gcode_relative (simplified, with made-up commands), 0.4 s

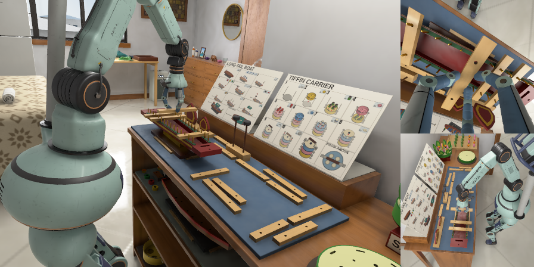R 382 211 178, 0 -1 -100, 2 100 -1, 29, tips 0 -24 147, 19 11 146, -18 12 146. Base. Camera -144 -860 501, 49 80 -34, 86 -50 7

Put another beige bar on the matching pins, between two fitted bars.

G91 G1 X-1.8 Y87.9 Z-2.7 A0.1 B0.0 C0.5 S14.5
